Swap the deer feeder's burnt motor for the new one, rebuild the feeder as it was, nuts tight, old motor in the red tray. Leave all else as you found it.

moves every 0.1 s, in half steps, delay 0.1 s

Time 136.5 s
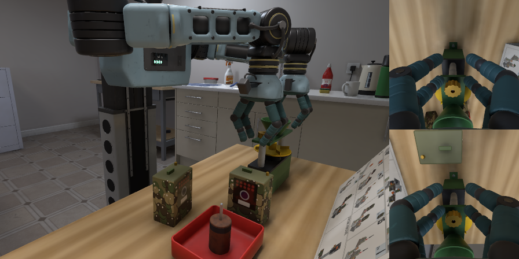C514 R539532369500600501422499563029t519477631i519523631m481523631r481480630e465480351 L569532412500600500578499437030t519523631i519477631m481480630r481523631e572482489

R532500528 L464498474m500497501
R543500521r500497501 L453498478
R545500515 L451500486r500494499
R518498521m500490498 L479500482m500499500r500491498
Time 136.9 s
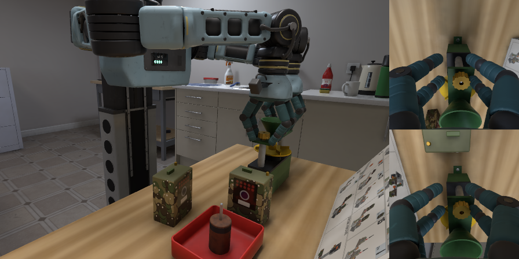C514 R544532372500600501422499562029t519477631i519523631m481532633r481478631e471480355 L564532409500600500578500438030t519523631i519477631m481478631r481531632e571482485

R482498530m500487497 L514500475r500488498
R460498515m500486497 L536500486r500487498
R454498495 L537498506
R468498485m500499500 L527498518r500499500
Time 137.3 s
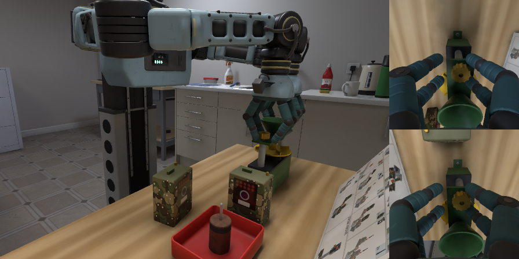C514 R543532375500600500422500563029t519477631i519523631m481520630r481477631e468481353 L565532406500600500578500438030t519523631i519477631m481477631r481521631e570482483

R481500489m500503501 Lr500503500
Rm500503501 Lr500503500
R496500499
hold
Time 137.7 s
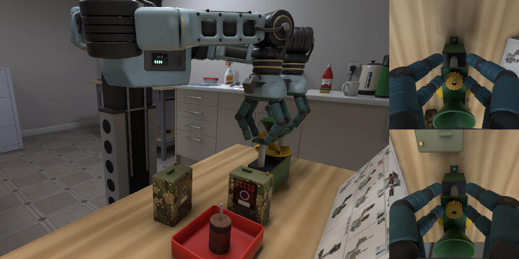C514 R540532373500600500422500563029t519477631i519523631m481522631r481477631e466481352 L568532408500600500578500437030t519523631i519477631m481477631r481522631e571482485

hold
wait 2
R514498499 L485500502
R530498497e532490518 L469500505
R545498497 L454500505
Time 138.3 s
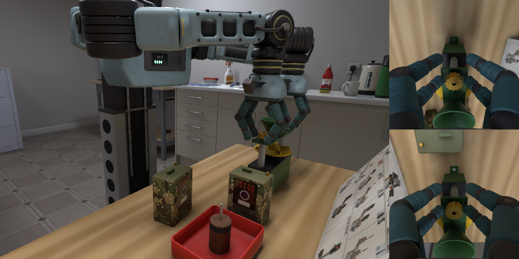C514 R541532373500600500422500563029t519477631i519523631m481523631r481477631e468481353 L567532408500600500578500437030t519523631i519477631m481477631r481523631e571482485

R543498503 L453498502r500499500
R505500525m500494499 L491500479
R462500544m500490498 L533500459r500491499
R445500532m500490498 L549500468r500490499
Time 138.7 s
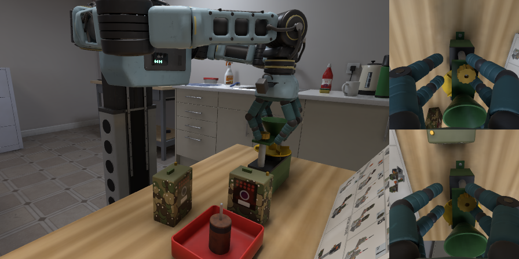C514 R545532375500600500422500563029t519477631i519523631m481527632r481477631e470480354 L563532407500600500578500438030t519523631i519477631m481477631r481527632e570482482

R454500507m500497499 L538498493r500496500
R463498484 L531498519r500499500
R466498475m500502501 L533498529r500502500
R456500480 L546500524
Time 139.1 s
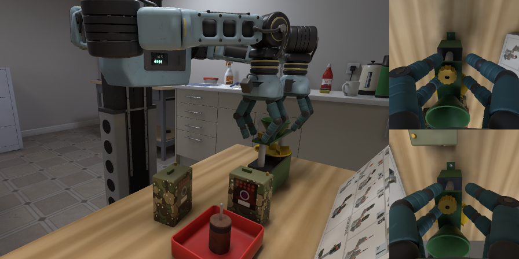C514 R539532376501600500422501563029t519477631i519523631m481522630r481472632e465481351 L569532405500600500578500437030t519523631i519477631m481473632r481522631e570482482

R455500485r500507499 L544500517m500507499r500501500
R491500471r500510498 L505500531m500510498e509492526
R532500457r500513498 L462498547m500513498e511498542
R549500468r500512498 L448498535m500512498
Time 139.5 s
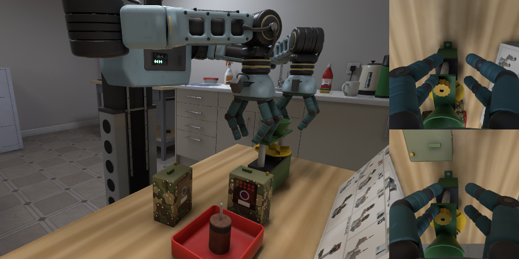C514 R534532372501600500422500563029t519477631i519523631m481523631r481474632e462481350 L573532409500600500578500437030t519523631i519477631m481473632r481523631e571481487

R541498496r500503500 L457498510m500504499
R531498519r500498500 L466500487m500499500
R532498528 L463500476m500497501
R541498523m500497499 L453500481m500497501
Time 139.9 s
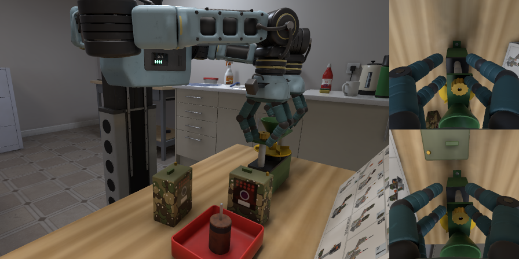C514 R541532371500600500422499562029t519477631i519523631m481527632r481479631e467481352 L567532411500600500578500438030t519523631i519477631m481480630r481526632e571482487

R542500518m500493498 L454500486
R505498531m500490498e516494509 L491500471r500491498
R463498545m500487497 L534500458r500488498
R447498533m500488497 L547498467r500488498
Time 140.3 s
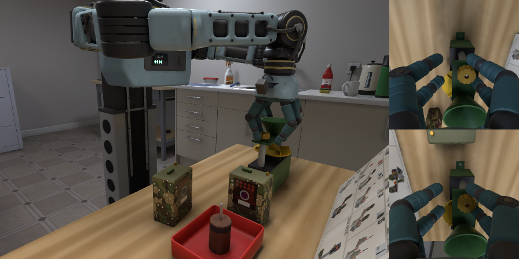C514 R545532375500600500422500562029t519477631i519523631m481527631r481477631e470480354 L563532407500600500578500438030t519523631i519477631m481477631r481527632e570482482

R454500507m500497499 L538498493r500496499
R463500484m500502501 L530498518r500501500
R464498474 L533500529
R453500480r500503500 L544500525
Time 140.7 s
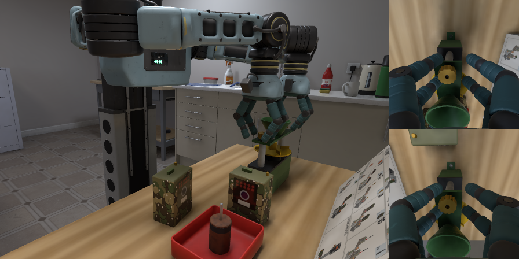C514 R539532376501600500422501563029t519477631i519523631m481521630r481473631e465480351 L569532405500600500578500437030t519523631i519477631m481473632r481521630e570482482

R455500485r500507499 L544500517m500507499
R491500471r500510499 L505498531m500510498
R535500456r500513498 L463498545m500512497
R549500468r500511498 L448498535m500512497
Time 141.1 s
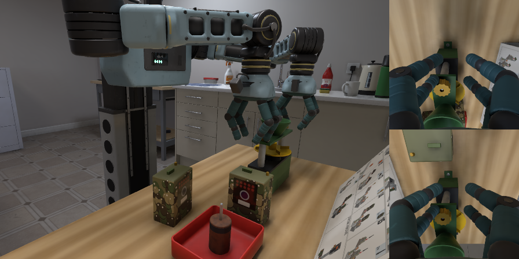C514 R534532372501600500422500563029t519477631i519523631m481523631r481474632e462481350 L573532409500600500578500437030t519523631i519477631m481473632r481522631e571482487

R541498496r500503499 L458500511m500504499
R531498519r500498500 L465500485m500499501
R532498528 L463500476m500497501e492498469
R541498523 L452500479m500497501r500499500e494494473
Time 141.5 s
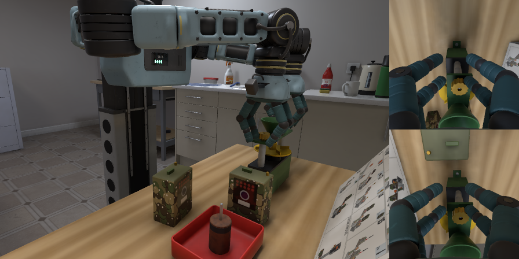C514 R541532371500600500422499562029t519477631i519523631m481527632r481479630e467480352 L567532411500600500578500438030t519523631i519477631m481479630r481526631e571483486

R542498518m500494499 L454500486e494498479
R505498531m500490498 L492500472r500491499e491496468
R463498545m500487498 L534500458r500488499
R447500533m500488498 L549498468r500488498
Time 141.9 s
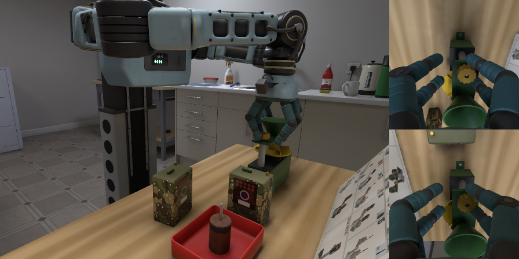C514 R545532375500600500422500562029t519477631i519523631m481527632r481478631e470480354 L563532407500600500578500438030t519523631i519477631m481477631r481527632e570482482

R454500507m500496499 L538498493r500496499
R463498484m500501500 L530498518r500501500
R466498475m500503501 L533498529
R456500480 L544500525
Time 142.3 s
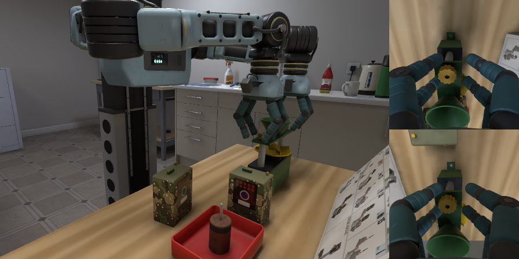C514 R539532376501600500422501563029t519477631i519523631m481521630r481472632e465481351 L569532405500600500578500437030t519523631i519477631m481473632r481521631e570481482

R455500485r500507499 L544500517m500507499
R491502471m500501500r500510499e490492494 L505498531m500510498r500501500
R532500457r500514498 L463498545m500513498
R549500468r500513498 L448498535i500499500m500512497
